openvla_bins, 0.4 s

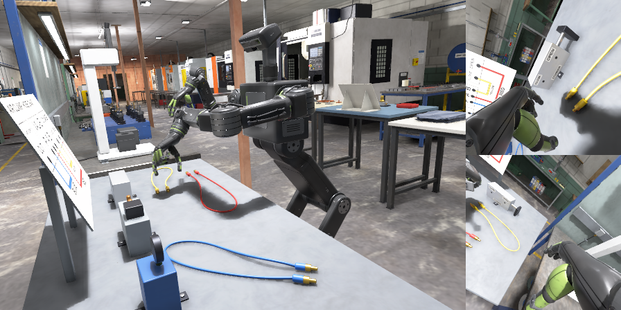R -258 -215 1564, 7 97 25, -89 17 -42, 96, tips 15 -12 123, 21 106 124, 4 106 125, -13 107 122, -28 104 102. L -244 58 1134, 21 97 -15, 94 -16 31, 48, tips 15 -4 124, 15 -90 125, 6 -44 74, -10 -40 66, -22 -39 59. Base. Camera 420, -7 -97 -25

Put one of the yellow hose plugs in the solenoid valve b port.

127 128 128 128 128 128 255 128 128 128 128 128 128 128 128 128 128 128 128 128 128 128 132 157 181 108 136 123 128 127 132 127 128 124 126 128 128 128 128 128 128 128 128 128 128 128 128
